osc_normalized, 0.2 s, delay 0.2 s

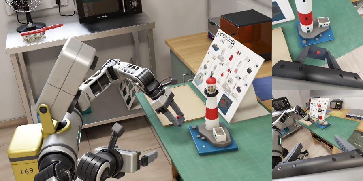R 304 -285 278, 43 80 -42, 89 -46 5, 110. L 478 151 99, 54 -22 -81, -39 -92 0, 57. Base. Camera 334 -1180 927, 0 89 -46, 99 -5 -10

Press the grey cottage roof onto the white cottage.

[0.000, 0.000, 0.000, 0.000, 0.000, 0.000, -1.00, 0.240, -0.121, -0.007, -0.006, 0.001, 0.228, 0.15, 0.000, 0.000, 0.000]
